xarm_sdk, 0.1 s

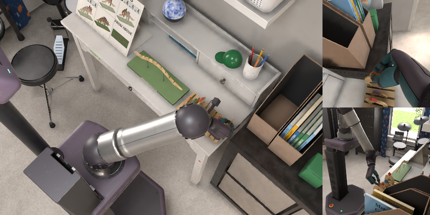R 534 -243 154, 72 -4 -70, -20 -97 -15, 0, tips 15 39 124, 17 54 125, 6 44 70, -10 40 63, -21 39 56. Base. Camera -90 -402 1509, 33 29 -90, 64 -77 -1
arm.set_servo_cartesian([533.7, -242.8, 154.4, -167.6, -44.4, -20.4])
arm.set_gripper_position(0)
arm.move_thumb(15.1, 38.7, 123.7)
arm.move_index(16.8, 53.7, 125.4)
arm.move_middle(6.2, 43.7, 70.3)
arm.move_ring(-9.9, 40.0, 62.5)
arm.move_little(-20.9, 39.3, 56.4)
base.move(0.0, 0.0, 0.0)

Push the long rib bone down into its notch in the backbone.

arm.set_servo_cartesian([532.8, -248.6, 188.7, -167.5, -44.4, -20.5])
arm.move_thumb(16.4, 48.8, 120.0)
arm.move_index(18.0, 42.6, 121.4)
arm.move_middle(6.2, 43.7, 67.3)
arm.move_ring(-10.0, 40.1, 60.8)
arm.move_little(-20.1, 39.3, 54.5)
base.move(0.2, 0.0, 0.0)
